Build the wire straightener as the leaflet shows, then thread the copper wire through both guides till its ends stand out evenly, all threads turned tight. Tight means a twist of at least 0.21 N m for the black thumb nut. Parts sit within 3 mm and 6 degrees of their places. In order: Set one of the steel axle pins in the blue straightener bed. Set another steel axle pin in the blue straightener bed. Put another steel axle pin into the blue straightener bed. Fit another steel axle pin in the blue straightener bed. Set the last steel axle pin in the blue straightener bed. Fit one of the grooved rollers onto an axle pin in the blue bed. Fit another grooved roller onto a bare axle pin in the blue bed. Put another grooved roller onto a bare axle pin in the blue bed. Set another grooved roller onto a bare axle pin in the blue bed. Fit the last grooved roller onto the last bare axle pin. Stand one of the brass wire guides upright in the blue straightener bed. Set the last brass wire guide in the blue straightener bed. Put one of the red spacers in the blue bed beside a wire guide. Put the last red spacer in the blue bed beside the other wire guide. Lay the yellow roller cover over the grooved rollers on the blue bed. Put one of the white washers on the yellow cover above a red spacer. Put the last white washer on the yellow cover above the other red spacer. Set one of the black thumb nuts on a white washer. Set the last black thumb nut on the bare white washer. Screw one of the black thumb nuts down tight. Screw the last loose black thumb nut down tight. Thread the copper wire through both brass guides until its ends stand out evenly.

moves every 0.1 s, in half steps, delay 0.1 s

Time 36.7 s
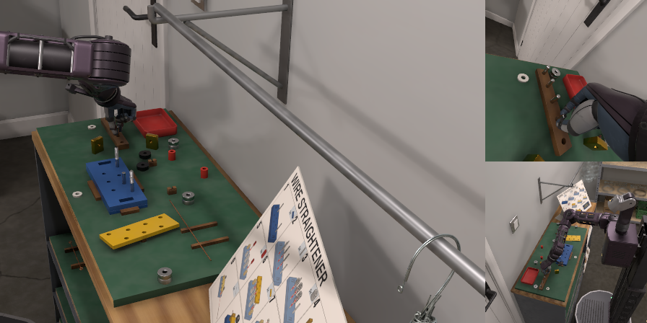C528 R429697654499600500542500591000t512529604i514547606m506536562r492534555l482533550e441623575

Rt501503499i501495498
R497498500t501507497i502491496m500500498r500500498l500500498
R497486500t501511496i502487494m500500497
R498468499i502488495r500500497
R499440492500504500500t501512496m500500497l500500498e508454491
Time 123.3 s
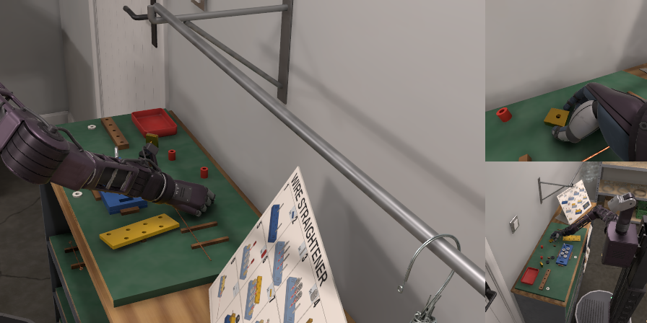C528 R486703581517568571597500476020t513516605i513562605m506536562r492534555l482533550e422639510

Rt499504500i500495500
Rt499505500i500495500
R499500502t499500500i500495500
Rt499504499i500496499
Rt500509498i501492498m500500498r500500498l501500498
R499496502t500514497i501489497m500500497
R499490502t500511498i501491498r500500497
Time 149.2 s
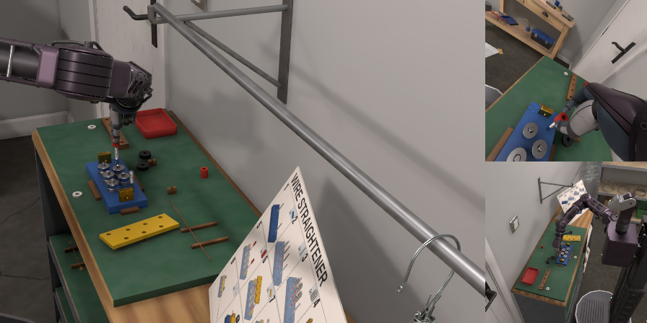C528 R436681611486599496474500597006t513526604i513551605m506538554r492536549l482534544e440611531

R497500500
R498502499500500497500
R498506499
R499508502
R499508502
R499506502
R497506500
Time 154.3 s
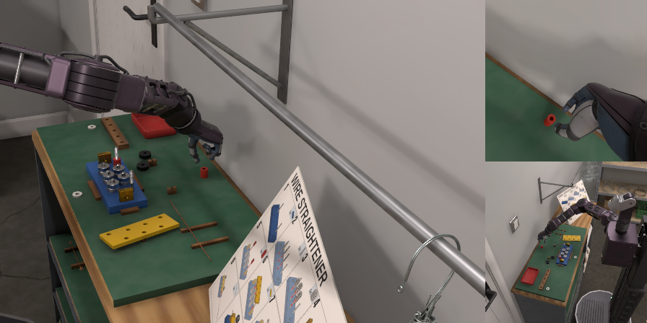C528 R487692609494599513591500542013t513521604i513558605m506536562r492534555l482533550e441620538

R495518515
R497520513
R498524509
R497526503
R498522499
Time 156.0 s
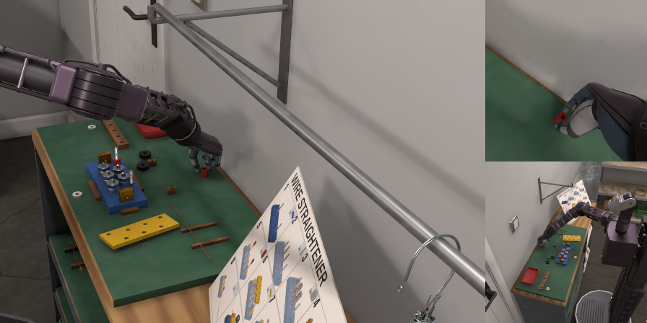C528 R487700611494599513591500542006t513526604i513553605m506536562r492534555l482533550e441625542

Rt500505498i501494498m500500498r500500499l500500499
Rt500506498i501494498m500500497r500500497l500500498
R497496500t500508498i501493498l501500498
R496486499m500500497l501500498
R491470495m500500497r500500498l501500498
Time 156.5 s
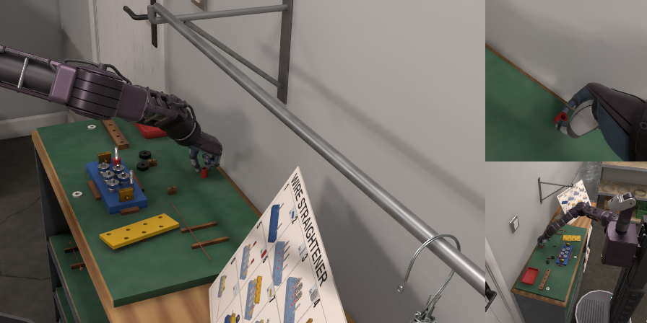C528 R486699611494599513591500542004t513527604i513552605m506536559r492534553l482533548e441624542

R475444483r500500498
R455424469t501506498i501493498m500500497r500500498l500500498e490454438
R429416451e478448415
R406422437m500500498r500501498l500500498
R394444427
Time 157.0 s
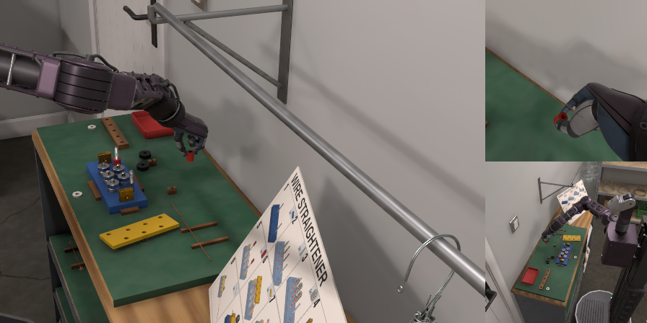C528 R474682602495599513591499542004t513527604i513552605m506536555r492534550l482533545e437615525

R391468424
R397488429m500501499r499501499l500501499
R409498440
R433508455
R456516472
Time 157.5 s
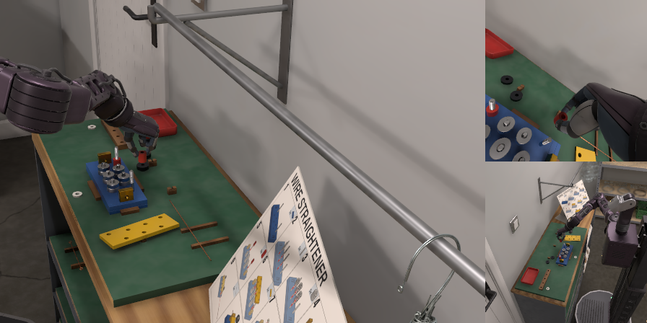C528 R451678585495599513591499542005t513527604i513552605m506537554r491535548l482534544e424615505

R479514487
R493510496
hold
R499502502
hold
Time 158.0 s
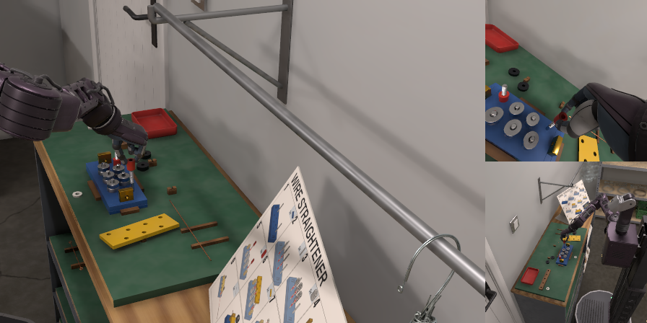C528 R449681584494599513591500542005t513527604i513552605m506537554r491535548l482534544e423616504

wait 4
R497502503501500498500
R497504503501500496500
R497506503
R499508502
R500508503
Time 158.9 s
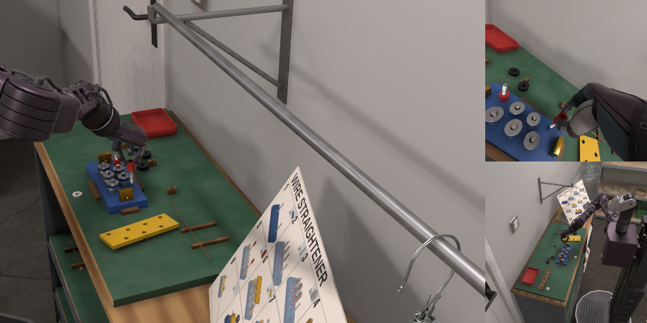C528 R448682584496599513591498542005t513527604i513552605m506537554r491535548l482534544e423617504

R499508502
R499506502
R499506502
R499504502
hold
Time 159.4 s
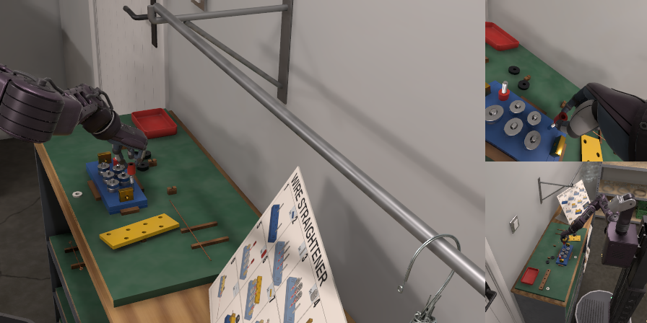C528 R449684584496599513591498542005t513527604i513552605m506537554r491535548l482534544e424617505

hold
hold
R499504502e502496501
R499512502e503498503
R499524502e505506507
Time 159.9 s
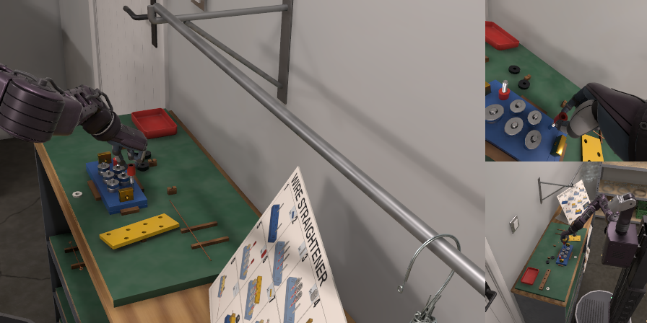C528 R448685584496599513591498542005t513527604i513552605m506537554r491535548l482534544e424617505

R499534502e508508509
R499538502e508510509
R499538502
R499532502
R497520503
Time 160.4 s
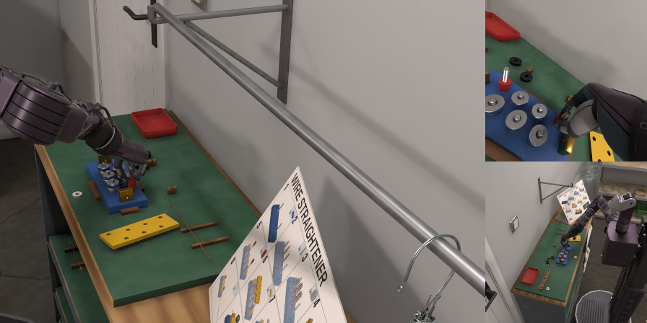C528 R449694584496599513591498542005t513527604i513552605m506537554r491535548l482534544e426620508

R499508502
hold
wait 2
R499500502t501503499i500497499
Rt501500500i500499500
Rt500498500i500502500
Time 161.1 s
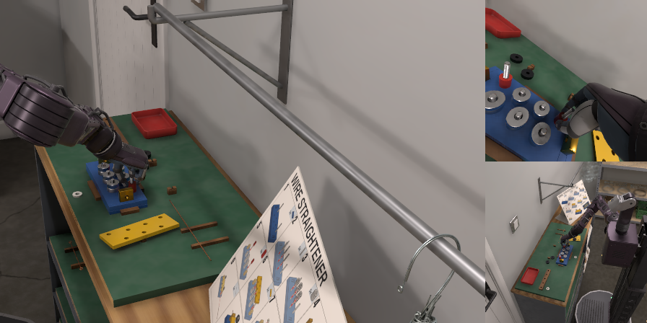C528 R449695584496599513591498542006t513526604i513552605m506537554r491535548l482534544e426620508

Rt500496500i500504500
R499492502
R499484502t500498500m500500501r500500501l500500501
R499480502t500499500m500499504
R499482502t500499500i500501500m500499506r501498503l500499504
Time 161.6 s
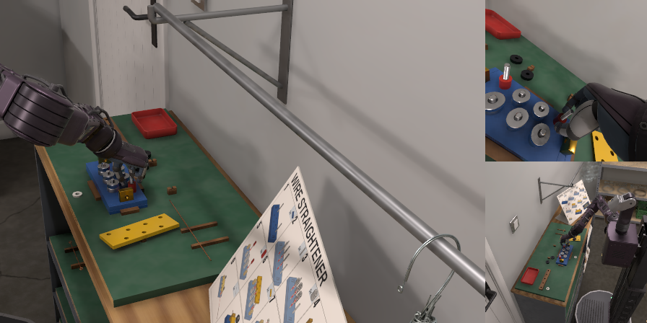C528 R448693584496599513591498542011t513523604i513556605m506537555r491535549l482534544e426619507

R499488502m499499506r500499505
hold
R499498502r500500503
Rt500499501m500501501r500500502l500500501
Rl500500501
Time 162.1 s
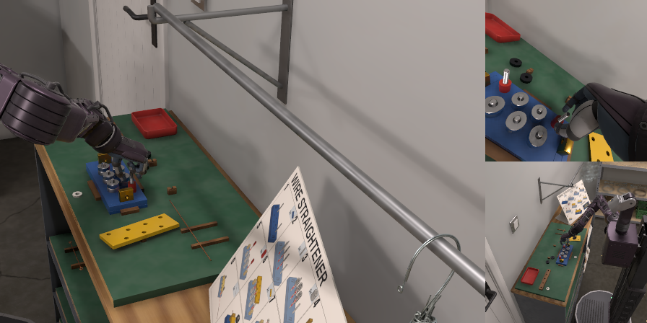C528 R448691584496599513591498542013t513521605i513557605m505537562r492534555l482533549e425619507

Rt500498501i499502501m500500502
Rt500492502i500510502m500500509
Rt500482501i500520501m499512530l501500501
Rt500474499i504525499m498531540
Rt500476497i506522497m500549533
Rt500484497m500539515l500500501
Ri504506498m502526502
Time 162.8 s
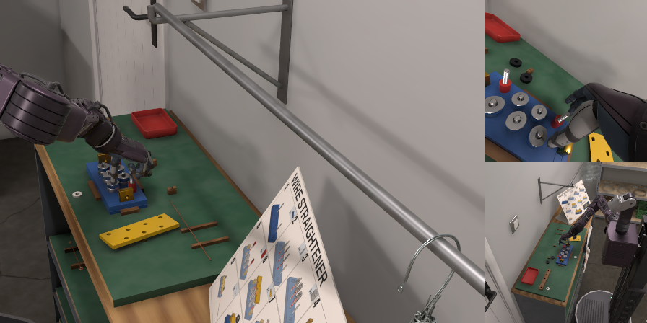C528 R448691584496599513591498542071t512494604i517586605m504572605r492534555l482533550e425619507

Rm501512499
Rm501506500
Rt500505501i500496501m500495500
R499492502500498500500t500508501i500491501m500494500
R500486500i500492501
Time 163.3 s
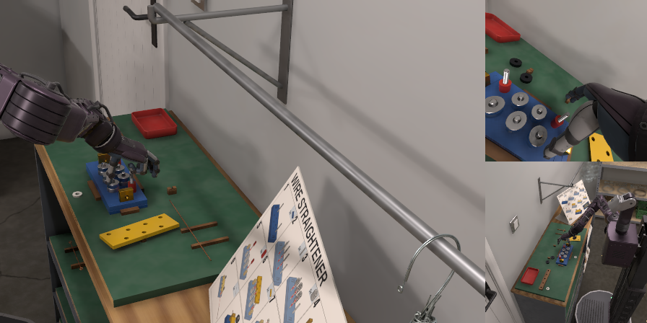C528 R448691584496599513591498542080t512492604i520587604m505586605r492534555l482533550e425619507

R501486493500488500500t500504501i500497501
R503494484498474499500t500501500i500499500m500497500
R509498471496454499500
R512500462496438499500
R513500461497436497500
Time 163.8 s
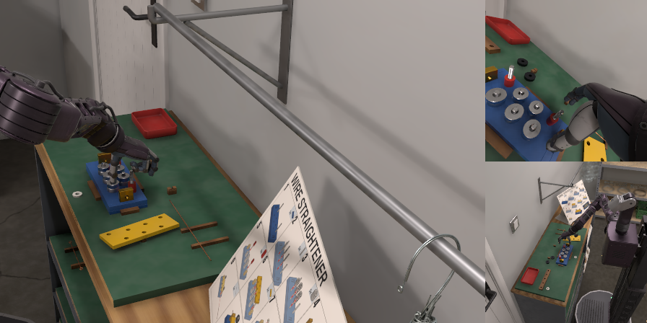C528 R450689578493599509574499567070t513498604i520580605m505581605r492534555l482533550e420616501

R512498465498442496500
R511498469498448496500
R511500469498448496500
R509500468498446496500
R508500467498444496500
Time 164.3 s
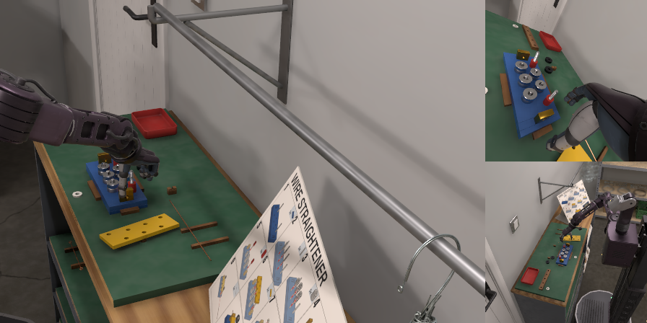C528 R453689569493600505536498593070t513498604i520580605m505581605r492534555l482533550e417614498

R509498463500436494500
R511498460500426494500
R514498456501420493500
R514500454502420494500
R514504454502424494500
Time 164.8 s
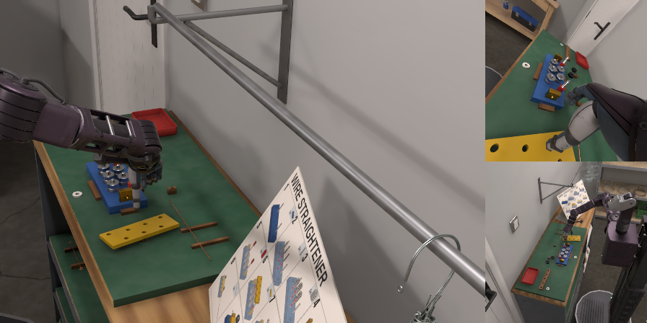C528 R457689560496600502482498598070t513498604i520580605m505581605r492534555l482533550e420615501

R513512458501430496500
R508520470501446496500
R504526480500464497500
R501520490500482497500
R500512497
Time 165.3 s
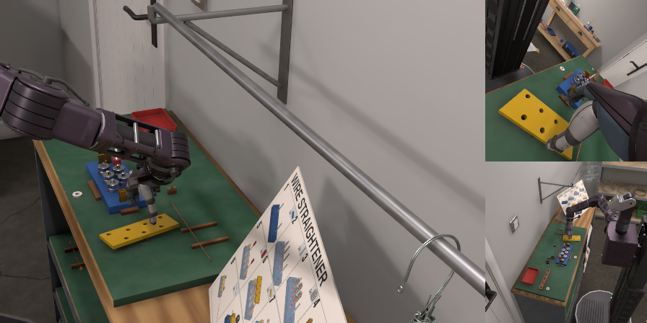C528 R459693551498600502439497579070t513498604i520580605m505581605r492534555l482533550e426618508

hold
R499502502
hold
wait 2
R493506499500502500500
R489514498499504502500
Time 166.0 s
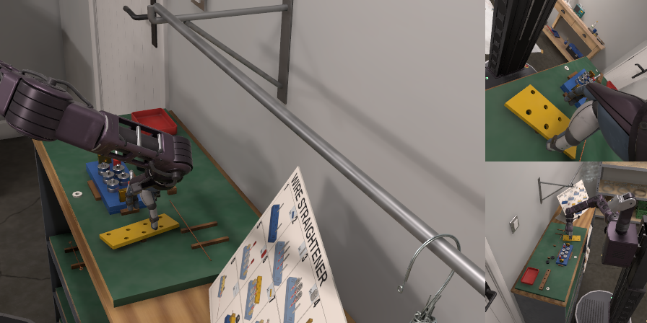C528 R459695551499600502439498579070t513498604i520580605m505581605r492534555l482533550e426618508

R485518495499504502500
R487520497498504499500
R491526498
R496528502
R500522503
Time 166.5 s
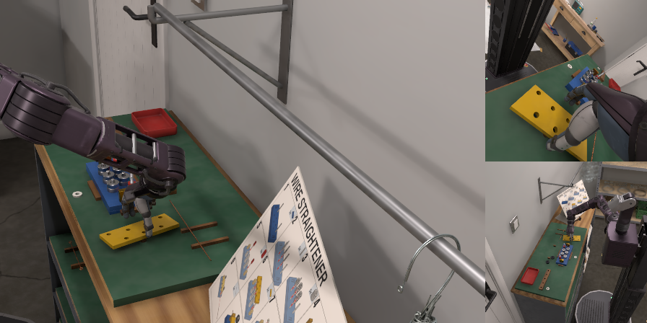C528 R457700550499600501441498581070t513498604i520580605m505581605r492534555l482533550e426620508

R499514502
hold
hold
R499500502
hold
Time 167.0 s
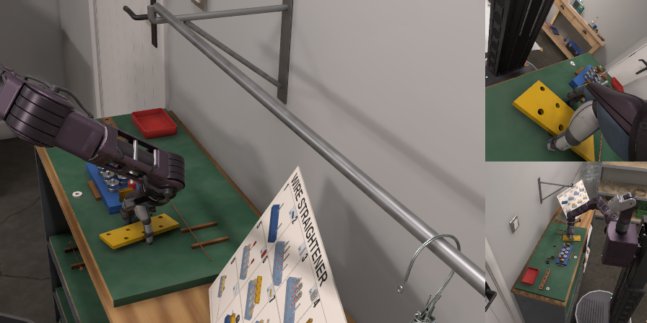C528 R457703550499600501441498581070t513498604i520580605m505581605r492534555l482533550e426621508

hold
Rt500506500i500494500m500494500
hold
Ri500494500
Rt500506500i500494500m500495500
Rt500507500i500494500m500495500
Ri500494500m500495500
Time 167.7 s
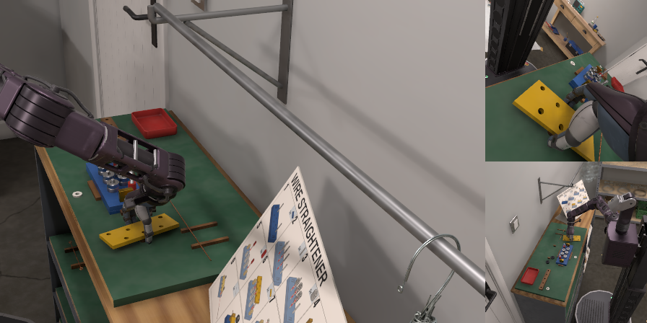C528 R457703550499600501441499581057t513502604i520572605m505573605r492534555l482533550e426621508

Rt500503500i500499500m501500500
Rt500511501i500496500m500497500l500500499
Rt501520500i500492500m500493499r500500498l501500498
Rt501525498i499489499m500490498
Rr500500497l501500498
R499500502500500500500t502524497i499489499l501500498
R497496503m500490499r500500498
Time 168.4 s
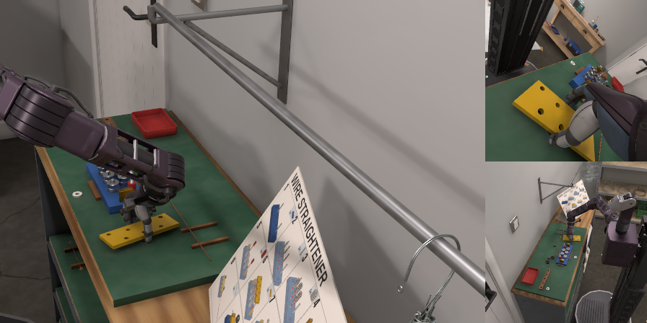C528 R457703550499600501441499581054t513504604i520571605m505571605r492534552l483533547e426621508

R497490503r500500498l500500498
R497478503r500500498l500500498
R497464503500502500500
R494440510500512500500t501523498i499488499m499489498r500500498l500500498
R489420522500524500500
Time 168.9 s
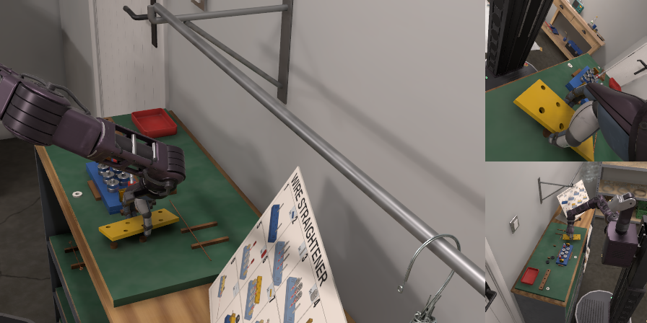C528 R457696551499600501443499582054t513505604i520571605m506572605r492533550l482533545e424618505

R481412540500544500500
R476422556500562500500
R472450566500572500500r500501499l500501499
R471474570500576500500
R471490567502574501500
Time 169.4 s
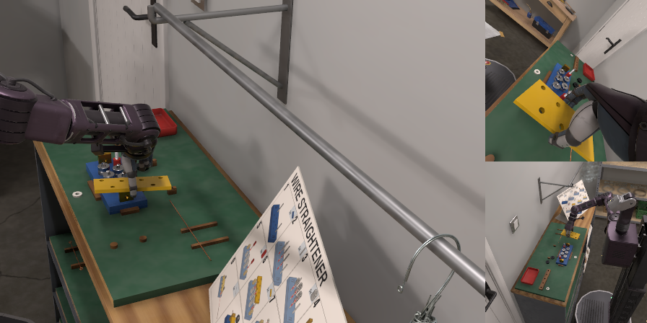C528 R451681566500600500497500600054t513505604i520571605m505572605r492534548l482534543e414614496

R473496561503568500500
R476500556503562500500r500501499l500501499
R476500556502560501500
R477498554502558501500
R476498556500562500500
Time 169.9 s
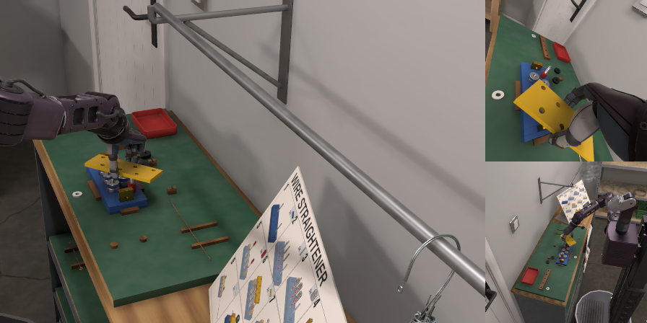C528 R445681578500600501543499590054t513505604i520571605m505572605r492535547l482535542e416614497

R476498561501568498500e552512547
R475498566501572498500e569514570
R478496565503570497500e574520588
R480500557501560498500e564528590
R484508539501542498500
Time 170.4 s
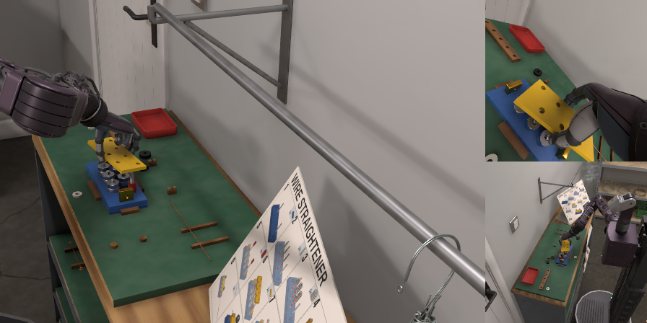C528 R439681593502600501585498553054t513505604i520571605m505572605r492535547l482535542e431619515

R489514522500526500500
R495510509
R499506502
hold
hold
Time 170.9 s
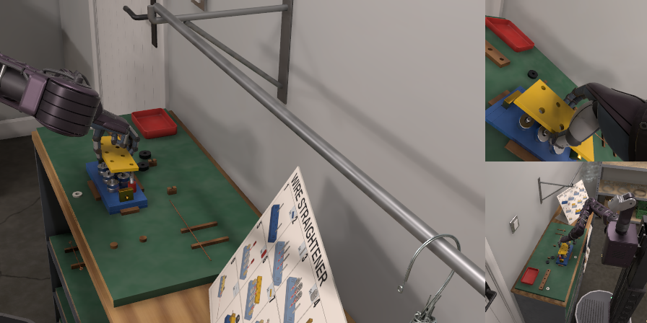C528 R438683595502600501590498543054t513505604i520571605m505572605r492535547l482535542e434622521

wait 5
R499490502
R497484500
R500486494500494500500
R505494485500484500500
R511498469500466500500
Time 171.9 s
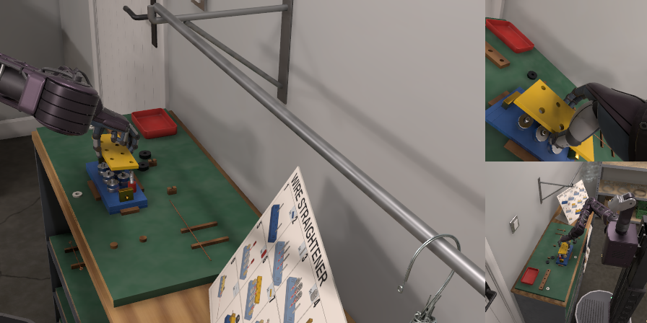C528 R439681595502600501589498546054t513505604i520571605m505572605r492535547l482535542e433621518

R517498456500450500500
R519498448500440500500
R520498443500436500500
R520498446500438500500
R522498450500440500500
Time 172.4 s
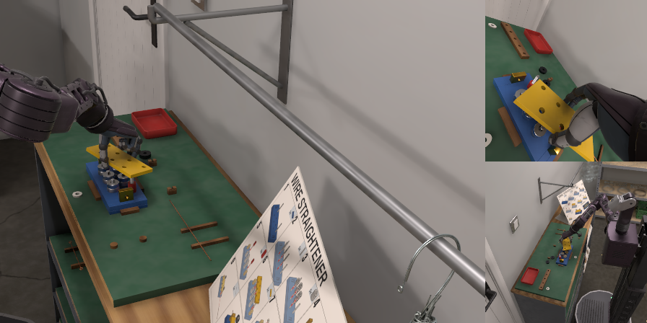C528 R443681582500600501560499580054t513505604i520571605m505572605r492535547l482535542e418615499

R522498453500442500500
R522498453501444498500
R519498450501442498500
R519498448500436500500
R520498446500432500500
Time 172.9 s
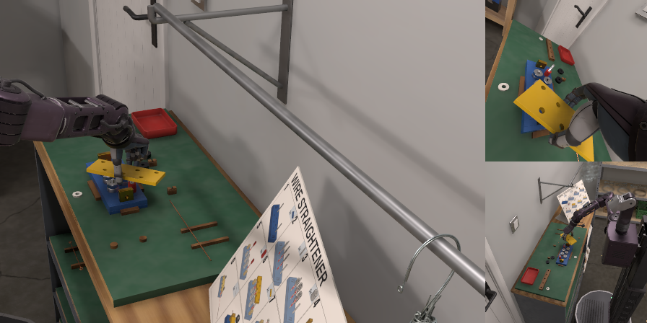C528 R450682568500600502509498600054t513505604i520571605m505572605r492535547l482535542e413614495

R523498446500430500500
R523504446500432500500
R520524446500434500500
R519546450500438500500e545508539
R514568462500452500500
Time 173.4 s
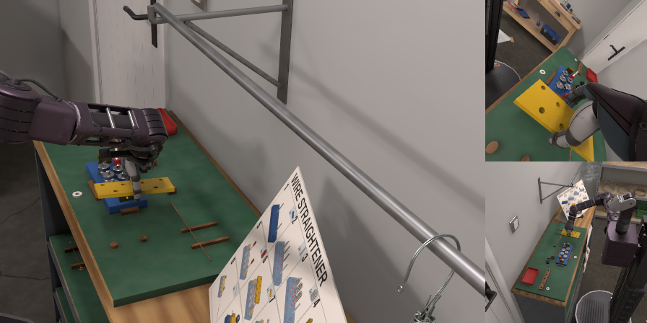C528 R455686554498600502454497589054t513505604i520571605m505572605r492535547l482535542e420615501

R511574475498466499500
R502564486498482499500
R500542494
hold
hold
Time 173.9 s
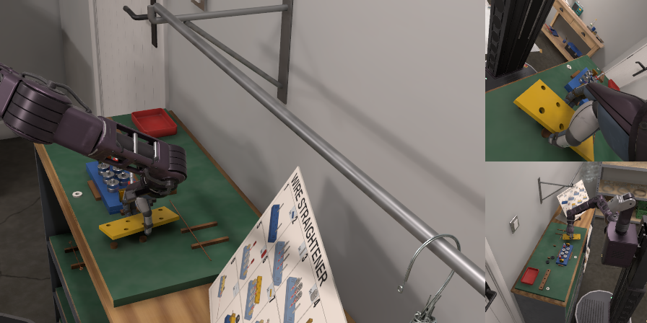C528 R457700550498600502440497580054t513505604i520571605m505572605r492535547l482535542e426619508

R499498502
hold
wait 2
R497502500
R497506500
R499512502
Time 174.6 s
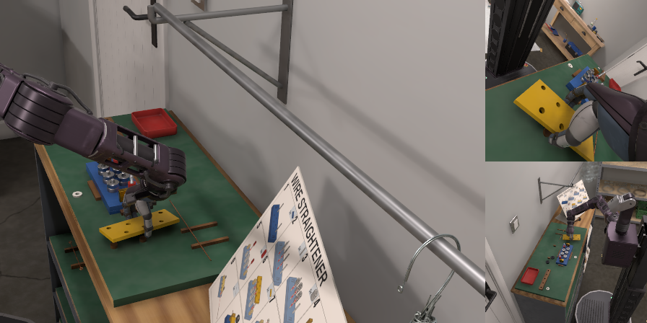C528 R457701550498600502441498580054t513505604i520571605m505572605r492535547l482535542e426620508

R499510502
R499508502
hold
hold
hold
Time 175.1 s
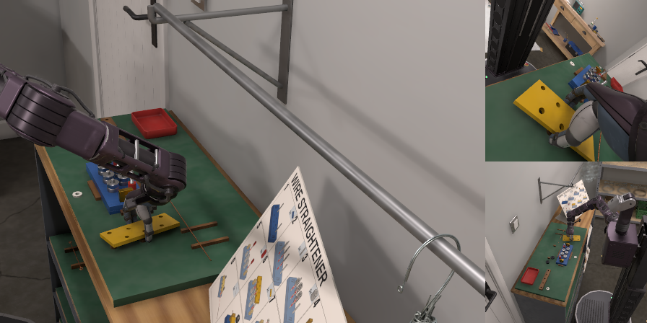C528 R457703550498600502440498580054t512505604i520571605m505572605r492535547l482535542e427621509

R497500503t500515500i500492500m500493499r500501500
R497500503498500499500t500503500i500498500m500498500r500501500
Rt500499500i500502500m500502500r500499500
R497498500t500497500i500504500m500504500r500499500
Rt500495500i500508500m500507500r500499501l500500501
R497496500t501491500i500511500m500510500r500500503l501498502
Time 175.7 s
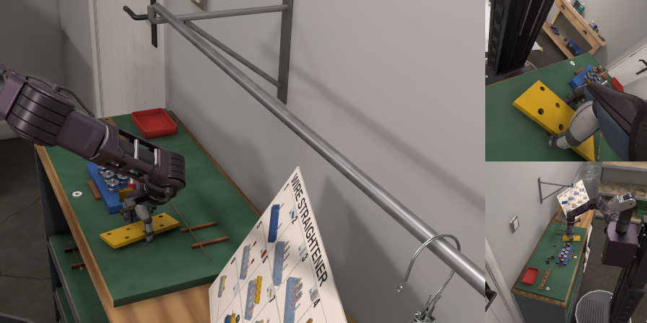C528 R457703550499600501441498580060t512501604i520574605m505574605r492535547l482535542e427620509

R499490502t501494500i500508500r500499503l501498504
R499478502502500501500t500498500i500503500m500504500r500499505l500499503
R499460502t500501500l500499505
R499448502
R499452502r500500502
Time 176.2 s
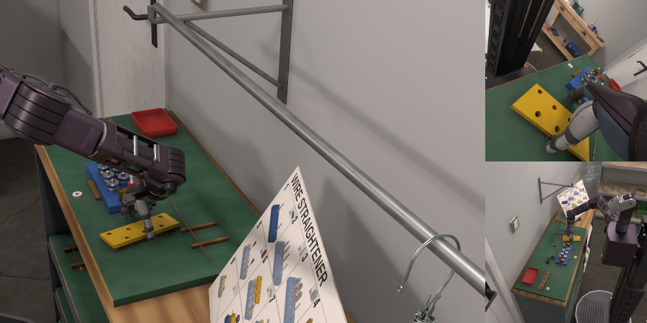C528 R457697550498600502441497580075t513495604i520583605m505583605r492534553l482533548e425618506

R497466500
R499482502r500500502l500500501
hold
hold
hold
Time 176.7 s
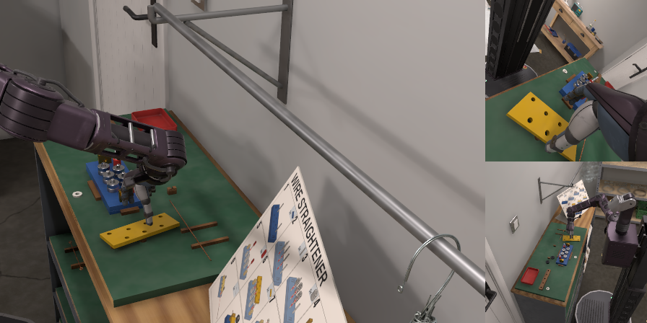C528 R457691550498600502441497580074t513496604i520583605m505583605r492534555l482532550e424617505

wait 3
R499506502488498495500t500504501i500498500m500499500
R499516502477496490500t500511502i500495501m500495500r499500499l500501499
R497524503481496491500t500505501i500498501m500498500r499500500l500501500e511496512
R499530504t500511501i500495501m500495500r500501498l500501499
R499534502t500498500i500500499m500499500r500500501l501500500
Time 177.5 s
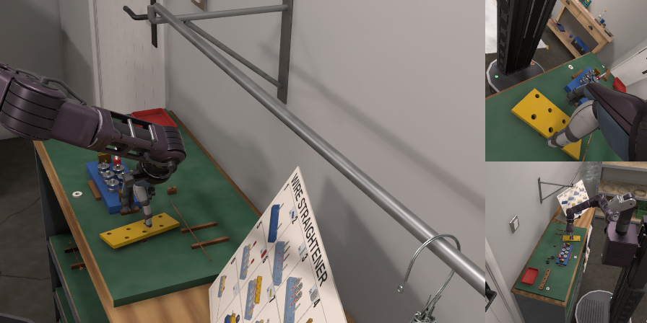C528 R457696550503600491439509579063t513503606i520579606m505580605r491534554l482533550e425616507

R499534502t500506500i500496500m500495500r500500499l501500499
R499524502t500492498i500503499m500503500r500500501l500500501
R499514502r500500501
Rl500500501
hold
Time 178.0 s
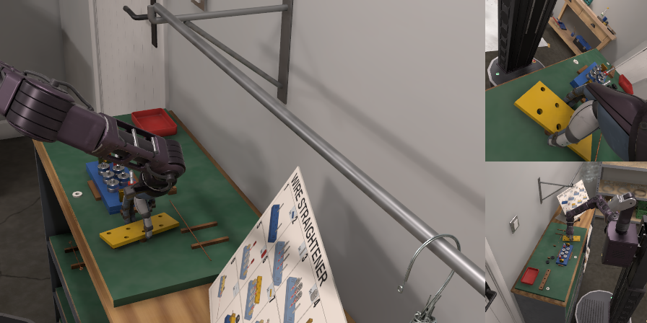C528 R457701550503600491439509579067t513500605i520579605m505580605r492534555l482533550e427619509

Rt500499500i500501500
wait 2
R497500500t500506500i500495500m500495500
R497502500
hold
Rt500505500i500495500m500495500
